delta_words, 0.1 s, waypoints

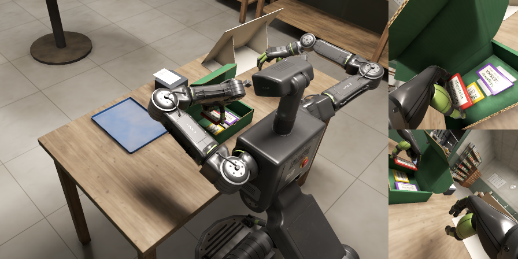R 372 963 1432, -33 94 4, -94 -33 8, 30, tips 15 24 125, 24 69 125, 6 70 125, -10 40 67, -21 39 60. L 126 1020 1167, 0 100 -2, 70 -1 -71, 64, tips 15 7 124, 15 -98 126, 6 -45 63, -10 -43 56, -22 -42 51. Base. Camera 1921, 3 69 72, 100 -5 0

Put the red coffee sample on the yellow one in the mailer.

R up 1 near 1 tipaway 0 open 1t500500500i501501500m500501501r500500500l500500500 L down 18 away 4 tipaway 1 cw 5 close 15t500484502i501517502m500501501r500500500l500500500 B500500500
